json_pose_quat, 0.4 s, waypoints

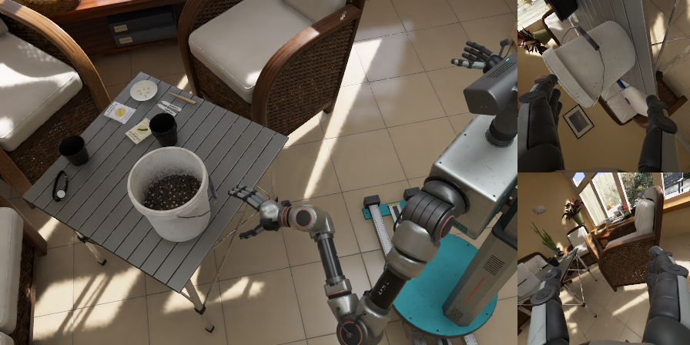R 362 -451 214, 98 16 -7, 12 -91 -39, 126, tips 0 -75 145, 23 74 147, 0 74 147, -23 74 147. L 533 500 177, 85 38 -36, -51 42 -75, 126, tips 0 76 145, 23 -74 146, 0 -74 147, -23 -74 146. Camera -115 962 1609, 41 -36 -84, -73 -68 -7
{"right": {"position": [0.362, -0.451, 0.214], "rotation": [0.189, -0.726, 0.088, -0.655], "gripper": 0.126, "thumb": [0.000, -0.075, 0.145], "index": [0.023, 0.074, 0.147], "middle": [0.000, 0.074, 0.147], "ring": [-0.023, 0.074, 0.147]}, "left": {"position": [0.533, 0.500, 0.177], "rotation": [0.547, -0.520, 0.640, -0.145], "gripper": 0.126, "thumb": [0.000, 0.076, 0.145], "index": [0.023, -0.074, 0.146], "middle": [0.000, -0.074, 0.147], "ring": [-0.023, -0.074, 0.146]}}

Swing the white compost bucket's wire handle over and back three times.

{"done": true}
